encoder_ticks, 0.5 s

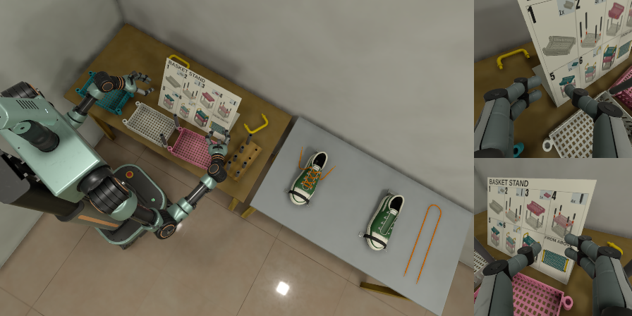R joints 3 28 94 85 -49 28, 594 -236 207, 68 66 -32, 70 -72 1, 34, tips 0 -26 145, 12 25 147, -12 25 147. L joints -9 1 125 17 -68 72, 519 181 192, 72 -26 -64, -34 -94 0, 34, tips 0 26 145, 12 -25 146, -12 -25 147. Torso joints 722. Base. Camera 182 -588 1607, 26 13 -96, 70 -70 9
2087,2363,3123,3015,1491,2365,34,0,-26,145,12,25,147,-12,25,147,1951,2064,3469,2240,1270,2865,34,0,26,145,12,-25,146,-12,-25,147,722,0,0,2048

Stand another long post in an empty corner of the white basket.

2192,2381,2912,3071,1575,2297,34,0,-26,146,12,25,147,-12,25,146,1951,2064,3468,2240,1270,2865,33,0,26,145,12,-25,146,-12,-25,147,722,0,0,2048
